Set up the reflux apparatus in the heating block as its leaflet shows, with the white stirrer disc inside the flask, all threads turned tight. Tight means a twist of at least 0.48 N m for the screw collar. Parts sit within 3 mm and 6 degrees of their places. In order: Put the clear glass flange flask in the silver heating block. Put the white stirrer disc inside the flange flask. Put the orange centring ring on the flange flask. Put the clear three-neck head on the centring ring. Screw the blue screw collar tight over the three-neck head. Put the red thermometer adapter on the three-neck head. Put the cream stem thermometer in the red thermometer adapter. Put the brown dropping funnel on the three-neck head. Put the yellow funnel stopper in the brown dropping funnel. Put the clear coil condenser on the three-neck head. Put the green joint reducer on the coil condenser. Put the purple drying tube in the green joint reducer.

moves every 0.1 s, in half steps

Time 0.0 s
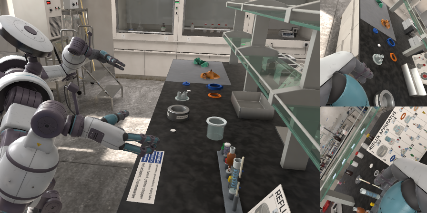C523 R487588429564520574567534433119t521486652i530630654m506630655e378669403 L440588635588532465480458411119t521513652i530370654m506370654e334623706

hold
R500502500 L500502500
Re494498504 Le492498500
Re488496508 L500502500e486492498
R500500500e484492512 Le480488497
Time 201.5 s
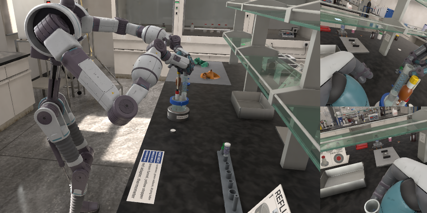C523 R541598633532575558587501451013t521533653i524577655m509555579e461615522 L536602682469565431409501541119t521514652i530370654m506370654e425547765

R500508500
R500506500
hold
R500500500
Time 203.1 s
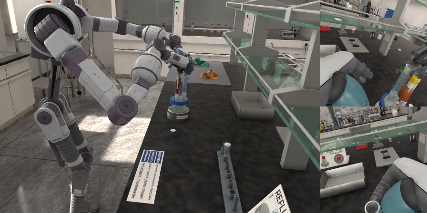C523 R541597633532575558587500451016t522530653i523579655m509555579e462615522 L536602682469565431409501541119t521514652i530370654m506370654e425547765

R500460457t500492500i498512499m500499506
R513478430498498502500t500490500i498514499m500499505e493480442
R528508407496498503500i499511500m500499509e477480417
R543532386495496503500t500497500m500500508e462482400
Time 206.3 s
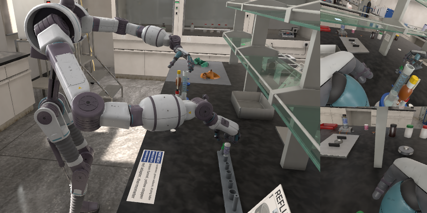C523 R583647519516588545594500466027t522525653i522591655m509554593e438594470 L536602682469565431409501541119t521514652i530370654m506370654e425547765

R509554533t500503500i501495500
R510552531t500503500
R506544519498500500500t500504500i500496500
R503544514t500504500i500496500
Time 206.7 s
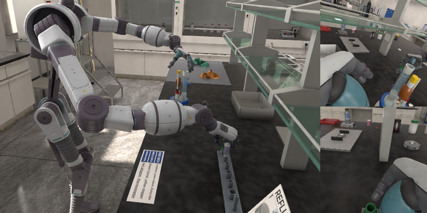C523 R584658525515588544594501466020t522530653i523585655m509554593e440599476 L536602682469565430409501541119t521514652i530370654m506370654e425547765

R505514505t499504500i500496500
Rt499504500i500496500
Rt500504500i501496500
Rt500504500i500496500
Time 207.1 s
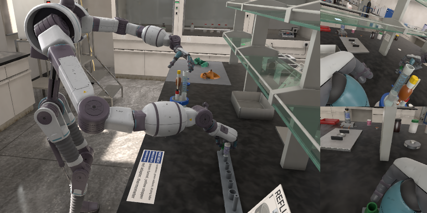C523 R585658526516588545594500466012t521534653i523580655m509554593e441600477 L536602682469565431409501541119t521514652i530370654m506370654e425547765

Rt500504500i500496500
Rt500504500i500496500
Rt500499500i501496500
Rt500499500i501496500
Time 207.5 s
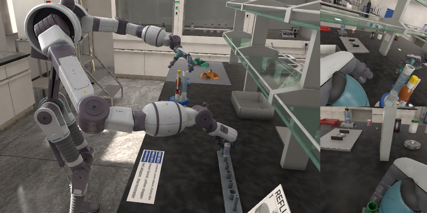C523 R585658526516588545594500466008t521536653i524575655m509554593e441600477 L536602682469565431409501541119t521514652i530370654m506370654e425547765

Ri501496500
Ri500496500
Ri500495500
Rt500506499i500498499
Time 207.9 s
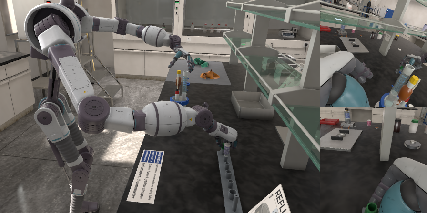C523 R585658526516588545594500466008t521535654i524572655m509554593e441600477 L536602682469565431409501541119t521514652i530370654m506370654e425547765

Rt501510498i501495498m500500497
Rt501514497i501492497m500499496
Rt501511497
Rt501511497i502489497m500500496
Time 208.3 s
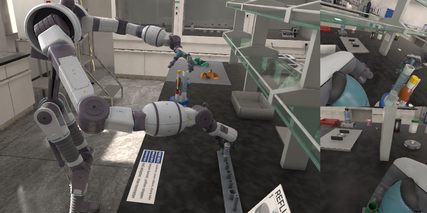C523 R585658526516588545594500466005t521538653i524573655m509553589e441600477 L536602682469565431409501541119t521514652i530370654m506370654e425547765

Rm500500496
R500498500m500500496
R500490500m500500496
R500476500
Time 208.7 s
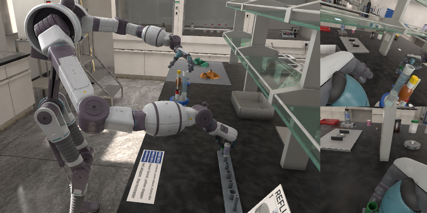C523 R585657526516588545594500466005t521538653i524572655m509554584e441600477 L536602682469565431409501541119t521514652i530370654m506370654e425547765

R500456502m500500496e503480485
R497438507
R491430524
R481430547m500501498
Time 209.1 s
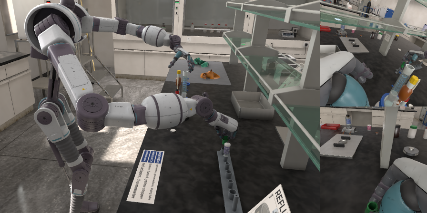C523 R584645529516588545594500466005t521538653i525572655m509554580e441596474 L536602682469565430409501541119t521514652i530370654m506370654e425547765

R470428573
R463424589
R461420600
R459418602e518494511
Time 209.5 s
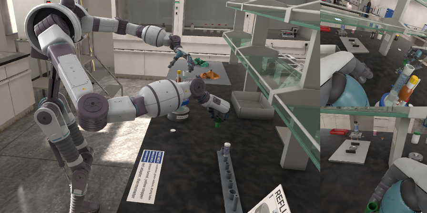C523 R577632544517588544594500466005t521538653i525572655m509555579e441596474 L536602682469565430409501541119t521514652i530370654m506370654e425547765

R459418602
R461416602
R459420602
R459418602
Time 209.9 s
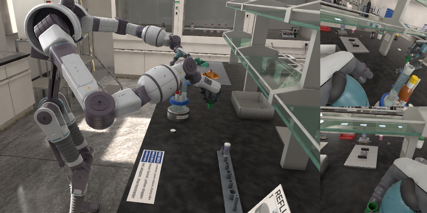C523 R569615564517588545594500466005t521538653i525572655m509555579e447596478 L536602682469565431409501541119t521514652i530370654m506370654e425547765

R459418602e547496540
R459418604e554492546
R459420604e558492554
R460422606t503510498m500501499e560494564
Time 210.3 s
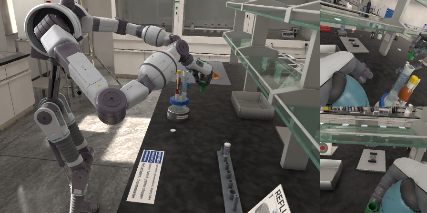C523 R560597587517588545594500466005t521538653i525572655m509555579e456595487 L536602682469565431409501541119t521514652i530370654m506370654e425547765

R460424606e561492571
R458426606e564488577
R456430609500500502500e563486583
R455436611e563486590
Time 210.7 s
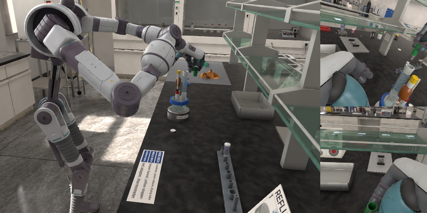C523 R551582609516588545594501466006t522538653i525572655m509556578e469593502 L536602682469565431409501542119t521514652i530370654m506370654e425547765

R455450613e555488593
R457470611e545494591
R462494595e530502580
R470508575e518508562
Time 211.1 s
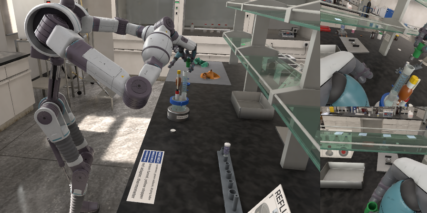C523 R543577629516588545594501466006t522538653i525572655m509556578e478592520 L536602682469565430409501541119t521514652i530370654m506370654e425547765

R480520545e505512534
R492522520
hold
R500506500
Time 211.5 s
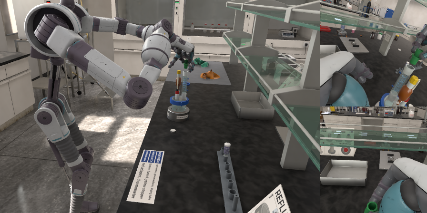C523 R541580634516588545594501466006t522537653i525572655m509556578e478594524 L536602682469565431409501541119t521514652i530370654m506370654e425547765

hold
hold
hold
R500502498
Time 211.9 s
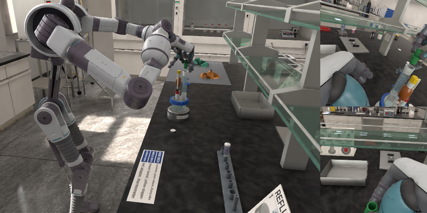C523 R541580634516588545594501466006t522537653i525572655m509556578e478594524 L536602682469565430409501541119t521514652i530370654m506370654e425547765

R500508498498500498500
R500512498
R498512500497500496500
R498512500497500496500
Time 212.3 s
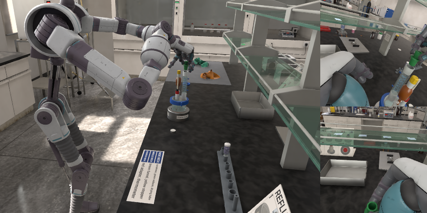C523 R541583633517588544594499466006t522537653i525572655m509556578e478595524 L536602682469565431409501541119t521514652i530370654m506370654e425547765

R498512500
R500512500498500498500
R500512500
R500512500
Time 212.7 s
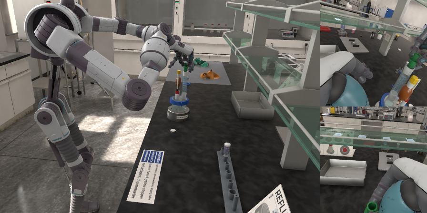C523 R541585633518589542594497466006t522538653i525572655m509556578e477596523 L536602682469565431409501541119t521514652i530370654m506370654e425547765

R500512500
R500510500
R500512500
R500512500
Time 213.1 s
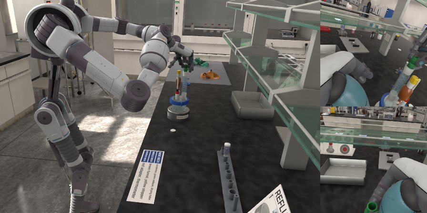C523 R541588633518589542594497466006t522538653i525572655m509556578e476597523 L536602682469565431409501541119t521514652i530370654m506370654e425547765

R500512500
R500510500
R500512500
R500512500
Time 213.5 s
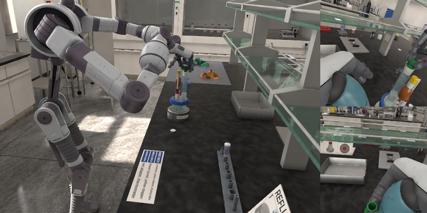C523 R541589633518589542594497466006t522538653i525572655m509556578e475598522 L536602682469565431409501541119t521514652i530370654m506370654e425547765

R500512500
R500510500
R500510500
R500510500e499498494
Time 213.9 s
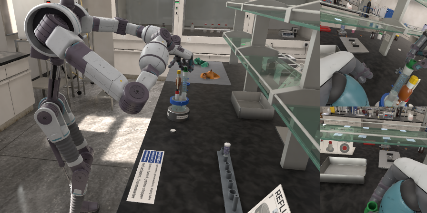C523 R541591633518589543594497466006t522538653i525572655m509556578e474599522 L536602682469565431409501541119t521514652i530370654m506370654e425547765

R500500500
hold
hold
hold
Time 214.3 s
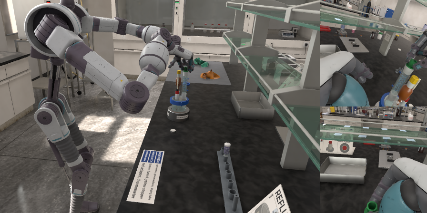C523 R541591633518589542594497466006t522538653i525572655m509556578e475598521 L536602682469565430409501541119t521514652i530370654m506370654e425547765

hold
hold
Rt500510497e497506505
Rt500505499i500495498
R500498500t501500500i500501500
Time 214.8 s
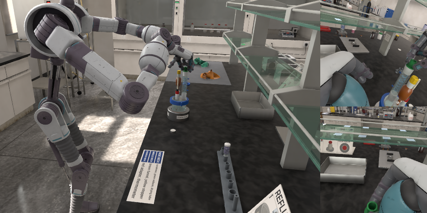C523 R541591633518589542594497466006t522537653i524572655m509556578e474599522 L536602682469565431409501541119t521514652i530370654m506370654e425547765

Rt500499500
hold
R500490498t500499500i500501500
R499478494t500499500
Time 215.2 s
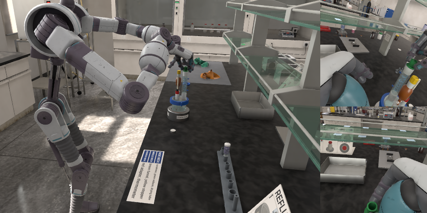C523 R541591633518589542594497466009t522536653i524574655m509556578e474599522 L536602682469565431409501541119t521514652i530370654m506370654e425547765

R499462484t500495500i499506500m500500502
R500458467t500492500i498510500m500499506
R509476441502502502500t500490500i498512500m500499505 L500500500
R518506417t500490500i498512500m500499508e471500426
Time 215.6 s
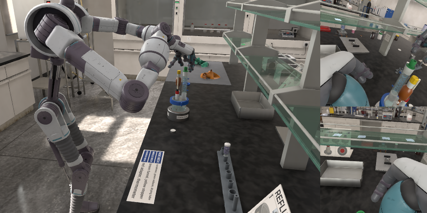C523 R541583627518589543594497466021t522528654i523584655m509555583e475596518 L536602682469565430409501541119t521514652i530370654m506370654e425547765

R527536399504502499500t500490500i499511500m500500506e451508406
R529544390504504499500t500492500i499509500m500501505e441510399
R529548388506504499500t500496500i500505499m500500505e434510403
R529548390506504499500t500499499e430508406
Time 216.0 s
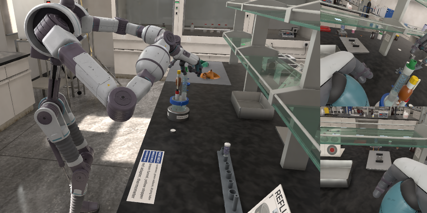C523 R548593603519587545593498463037t522518653i522596655m509555591e464598500 L536602682469565431409501541119t521514652i530370654m506370654e425547765

R531550390505504497500t500501500e429504410
R531548390505504497500e428498416
R531552390506506499500e430494422
R531550388508506498500e431490428
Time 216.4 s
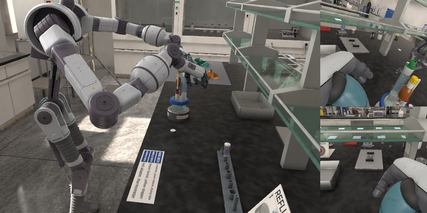C523 R554602581522585548592499460036t522519653i522596654m509554592e450598483 L536601682469565430409501541119t521514652i530370654m506370654e425547765

R529550390508506498500e433490432
R529552390505504497500e437488437
R532548392505504497500e442484444
R531548390505506497500e445482450
